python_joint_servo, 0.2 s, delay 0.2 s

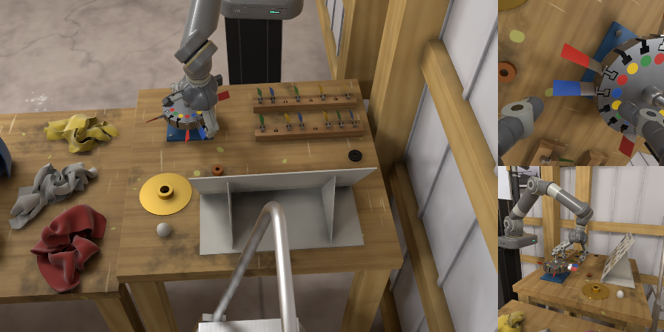R joints 4 41 -3 76 -28 85 118, 660 -87 121, -17 -7 -98, -83 -53 18, 82, tips 0 -53 176, 30 125 157, 0 52 178, -30 125 156. Torso joints 749. Base. Camera 1717 162 1217, -63 -7 -77, -8 100 -3
arm.servo_j([0.066, 0.719, -0.059, 1.334, -0.484, 1.490, 2.053])
arm.gripper.move(0.082)
arm.move_thumb(0.000, -0.053, 0.176)
arm.move_index(0.030, 0.125, 0.157)
arm.move_middle(0.000, 0.052, 0.178)
arm.move_ring(-0.030, 0.125, 0.156)
torso.move(0.749)
base.move(0.000, 0.000, 0.000)

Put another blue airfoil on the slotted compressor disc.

arm.servo_j([-0.080, 0.567, 0.031, 1.563, -0.588, 1.301, 1.846])
arm.gripper.move(0.083)
arm.move_thumb(0.000, -0.054, 0.176)
arm.move_index(0.030, 0.125, 0.156)
arm.move_ring(-0.030, 0.125, 0.157)
